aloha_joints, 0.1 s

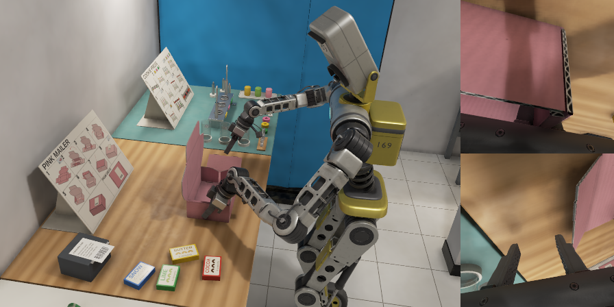R joints 30 55 -43 99 58 -58 34, 498 -271 44, 43 25 -87, -1 96 27, 54. L joints 36 35 -57 101 23 -75 55, 506 162 28, 53 1 -85, -1 100 0, 10. Torso joints 444. Base. Camera 235 1461 1099, 12 -84 -52, -99 -16 3
[0.627, 0.609, -0.990, 1.770, 0.396, -1.307, 0.957, 0.09, 0.519, 0.952, -0.746, 1.726, 1.018, -1.011, 0.598, 0.49, 0.444, 0.000, 0.000, 0.000]

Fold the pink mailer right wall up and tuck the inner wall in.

[0.616, 0.606, -0.997, 1.759, 0.380, -1.286, 0.963, 0.08, 0.543, 0.883, -0.796, 1.708, 0.889, -1.053, 0.641, 0.50, 0.443, 0.000, 0.000, 0.000]
